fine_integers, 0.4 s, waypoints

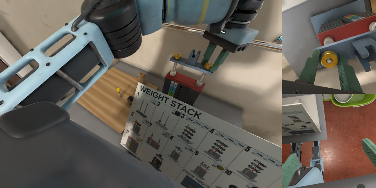R 280 -292 368, 0 0 -100, 0 -100 0, 110. L 571 -29 306, 1 2 -100, 66 75 2, 32. Base. Head 27 48. Camera 174 36 513, 60 30 -74, 45 -89 0
27968,-29219,36816,-31374,0,57,11000,57093,-2934,30576,11093,29359,310,3205,0,0,0,4710,8382

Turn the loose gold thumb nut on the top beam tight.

27977,-29205,36779,-31374,-2,74,11000,57090,-2954,30604,-2892,31204,324,3205,-5,12,-5,4702,8372
